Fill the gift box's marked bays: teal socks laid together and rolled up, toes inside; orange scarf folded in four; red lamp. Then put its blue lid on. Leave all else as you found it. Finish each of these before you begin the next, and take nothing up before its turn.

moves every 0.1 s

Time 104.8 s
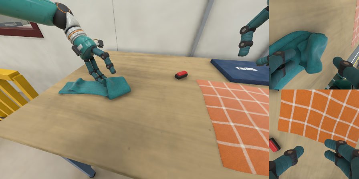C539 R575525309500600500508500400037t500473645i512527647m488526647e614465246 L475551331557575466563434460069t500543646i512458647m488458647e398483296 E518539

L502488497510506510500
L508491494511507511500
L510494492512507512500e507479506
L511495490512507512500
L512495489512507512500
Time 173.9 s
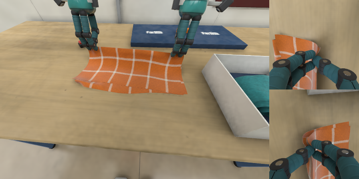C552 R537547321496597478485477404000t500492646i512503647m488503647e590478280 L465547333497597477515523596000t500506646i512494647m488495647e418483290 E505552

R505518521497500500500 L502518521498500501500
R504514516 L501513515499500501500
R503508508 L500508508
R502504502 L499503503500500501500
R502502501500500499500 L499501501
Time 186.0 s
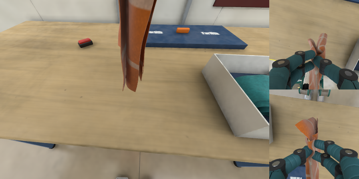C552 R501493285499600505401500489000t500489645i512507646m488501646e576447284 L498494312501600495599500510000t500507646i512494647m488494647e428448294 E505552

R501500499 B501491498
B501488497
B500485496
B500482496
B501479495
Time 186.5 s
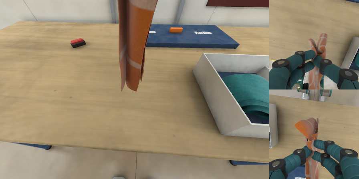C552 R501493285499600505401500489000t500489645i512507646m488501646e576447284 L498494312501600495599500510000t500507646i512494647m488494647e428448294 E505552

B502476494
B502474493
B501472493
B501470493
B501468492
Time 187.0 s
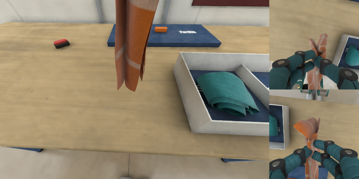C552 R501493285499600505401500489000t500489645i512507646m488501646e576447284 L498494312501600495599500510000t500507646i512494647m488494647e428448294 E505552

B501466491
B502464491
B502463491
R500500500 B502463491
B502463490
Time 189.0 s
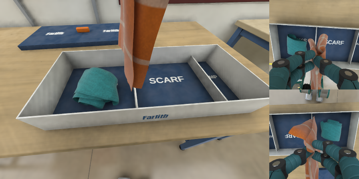C552 R501493285499600506401500489000t500489645i512504645m488502646e575447284 L498494312501600495599500511000t500507646i512494647m488494647e427448294 E505552

B500486497
B500489497
B500493498
B501496499
hold
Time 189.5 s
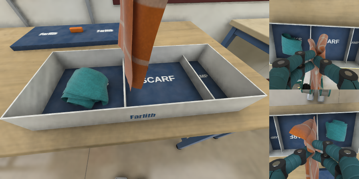C552 R501493285499600506401500489000t500489645i512504645m488502646e575447284 L498494312501600495599500511000t500507646i512494647m488494647e427448294 E505552

hold
hold
hold
hold
hold
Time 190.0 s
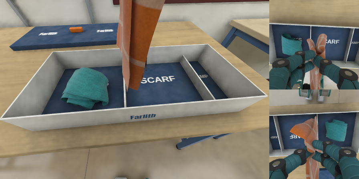C552 R501493285499600506401500489000t500489645i512504645m488502646e575447284 L498494312501600495599500510000t500507646i512494647m488494647e428448294 E505552

hold
R500500500 L500500500
hold
hold
hold
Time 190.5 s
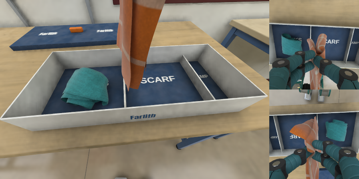C552 R501493285499600505401500489000t500489645i512504645m488502646e575447284 L498494312501600495599500511000t500507646i512494647m488494647e428448294 E505552

hold
hold
hold
hold
hold
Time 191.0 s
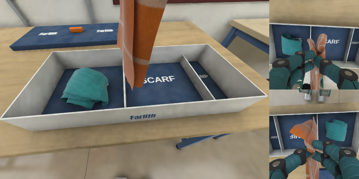C552 R501493285499600505401500489000t500489645i512504645m488502646e575447284 L498494312501600495599500511000t500507646i512494647m488494647e428448294 E505552

hold
hold
hold
hold
hold
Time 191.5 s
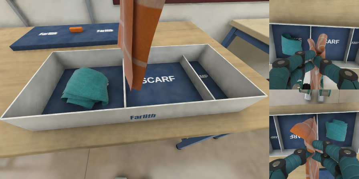C552 R501493285499600505401500489000t500489645i512504645m488502646e575447284 L498494312501600495599500511000t500507646i512494647m488494647e428448294 E505552

hold
hold
hold
R505510501 L505509501
R510520502 L510519502
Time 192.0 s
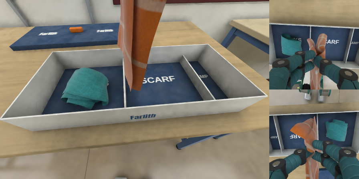C552 R502495286499600506401500489000t500489645i512504645m488502646e576448284 L499495313501600495599500510000t500507646i512494647m488494647e429449294 E505552

R509527502500501500500 L509527502
R505530501 L506530502
R502533500 L502533500
R501533500 L501533500
R504531500 L504532501500500500500
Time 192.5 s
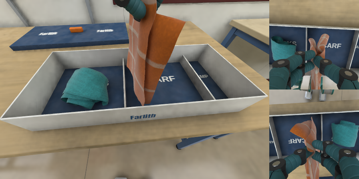C552 R505512286499600506401500490000t500489645i512504645m488502646e580458285 L502512313501600495599500510000t500507646i512494647m488494647e430458296 E505552

R508530500499500501500 L508530501500500501500
R514529501499500502500 L514528501500500502500
R519527502500500503500 L519527502500500503500
R523526502500500503500 L522526502500500503500
R524525502500500503500 L524525502500500502500
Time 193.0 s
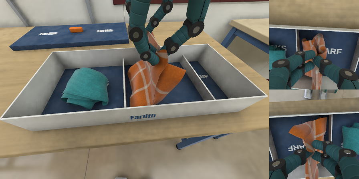C552 R513528287496600505401496490000t500489645i512504645m488502646e590469281 L510528314496600494599504510000t500507646i512494647m488494647e441466297 E505552

R524524502500500502500 L525524502500500502500
R525524502500500502500 L525524503
R524522502 L524522503
R523519502 L523519502501500501500
R522516502 L522516502
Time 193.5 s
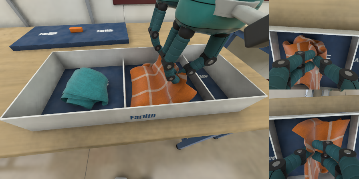C552 R526540288493600505401493490000t500489645i512504645m488502646e604475273 L523540315493600494599507510000t500507646i512494647m488494647e458472295 E505552

R522515502e518501487 L522514502
R522514502e517500487 L522514502500500499500
R521514502e516502487 L521514502
R519513502e514503489 L519513502
R516510502 L516510502
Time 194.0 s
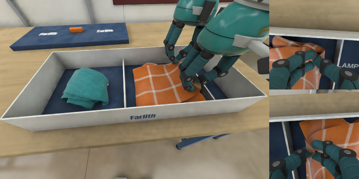C552 R538548289493600505401493490000t500489645i512504645m488502646e613477267 L535548316494600494599507510000t500507646i512494647m488494647e472477290 E505552

R509505501 L509506501
hold
hold
hold
hold
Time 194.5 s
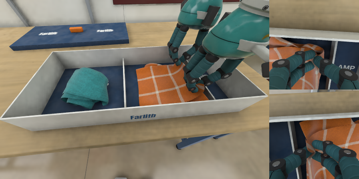C552 R540550290493600505401493490000t500489645i512504645m488502646e614477265 L537549317494600494599507510000t500507646i512494647m488494647e475478288 E505552

Ri500498499 Lm500507497
R501499500t500503498i500503500m500500499 L501499500t500497497i500501498m500502498
Rt500495500i500511501m500511500 Lt500507499i500492500m500492500
R501498500t500490501i500515502m500517501 L501498500t500513500i500487500m500487500
Rt500489501m500517500 Lt500514501i500487501m500486501
R501497500m500510500 L501497500t500508500m500492500
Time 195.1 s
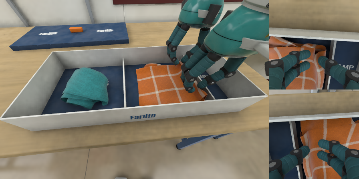C552 R541549290493600505401493490018t500481645i512517647m488516647e615476265 L538549317494600494599507510018t500518646i512483647m488483647e475477288 E505552

R503494500t500498500i500503500 L503494500t500503500
R504489501 L505489501i500499500
R504487501 L505487501
R504486500 L504486500
R502482500 L502482499
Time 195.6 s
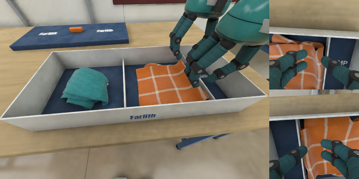C552 R542543290493600505401493490023t500479645i512520647m488520646e617472264 L540543317494600494599507510024t500521646i512480647m488480646e477474288 E505552

R500476500 L500476500
R499471500 L498471501
R498469500 L497469500
R497473500 L498474499
R498482500 L498481500
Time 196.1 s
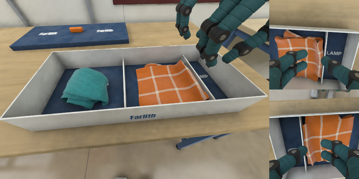C552 R542528290493600505401493490023t500479645i512520647m488520646e617464264 L539528317494600494599507510024t500521646i512480647m488480646e475466290 E505552

R499491500 L499490500
R500497500
hold
hold
B501502497
B505508489
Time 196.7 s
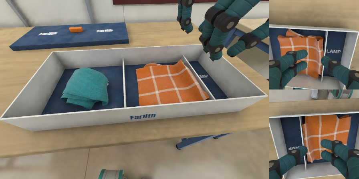C552 R542526290493600505401493490023t500479645i512520647m488520646e617463264 L539526317494600494599507510024t500521646i512480647m488480646e474465290 E505552

B510515478
B515522468
B519526460
B521529456
B521530455
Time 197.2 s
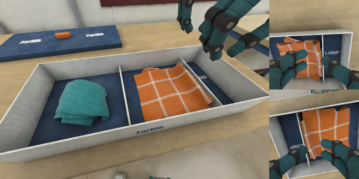C552 R542526290493600505401493490023t500479645i512520647m488520646e617463264 L539526317494600494599507510024t500521646i512480647m488480646e475465290 E505552

B520528458
B517524463
R501500500 B513519472
B508512482
hold
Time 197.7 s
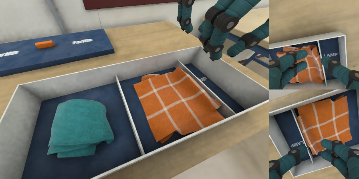C552 R542526290493600505401494490023t500479645i512520647m488520646e617463264 L539526317494600494599507510024t500521646i512480647m488480646e475464290 E505552

R501500499500500501500
hold
hold
hold
hold
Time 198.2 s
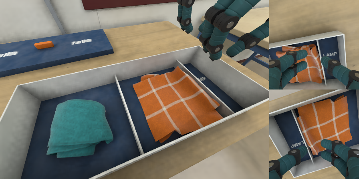C552 R541526290492600505401493490023t500479645i512520647m488520646e617463264 L539526317494600494599507510024t500521646i512480647m488480646e474465290 E505552

hold
R502500499 L499500499t500501500i500499500m500499500
R508499497 L493500499500498500500t500509500i500491500m500491500
R516499494 L484501498500495500500t500517500i500483500m500482500
R527498489499500499500 L473502495500491500500t500519500i500481500m500481500
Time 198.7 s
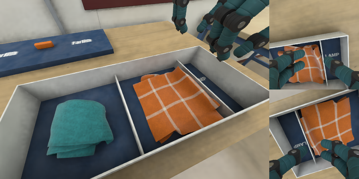C552 R545526288492600505401493490023t500479645i512520647m488520646e620462261 L535526316494600494599507514040t500529646i512472647m488472647e470465292 E505552

R536498484 L463502494500488500500
R542497482499500499500 L454502493500486501500t500506500
R545496482499500498500 L450503491500485501500
R546496481 L450503491500484500500
R545497482499500499500 L450502492500484500500
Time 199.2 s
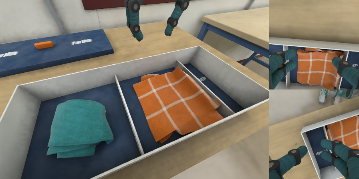C552 R569524279495600503401495490023t500479645i512520647m488520646e635455238 L511527312496600494592506540065t500542646i512459647m488460646e441465297 E505552

R545497482499500498500 L449502492500484501500
R545497482499500498500 L449503492500484501500
R546497481 L449503492500484501500
R546496481499500499500 L449503491500484501500
R546496482499500498500 L450503491500484501500
